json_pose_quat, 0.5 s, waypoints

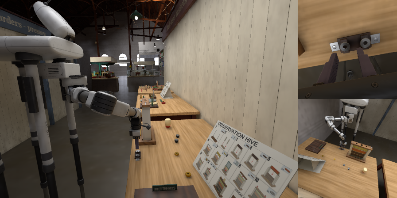R 582 36 63, 0 1 -100, 2 -100 -1, 38. Base. Camera 635 -913 560, 4 98 -19, 100 -4 -3
{"arm": {"position": [0.582, 0.036, 0.063], "rotation": [0.004, -1.000, -0.010, 0.002], "gripper": 0.038}, "base": [0.000, 0.000, 0.000]}

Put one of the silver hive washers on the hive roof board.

{"arm": {"position": [0.582, 0.042, 0.023], "rotation": [0.000, -1.000, -0.009, 0.001]}}
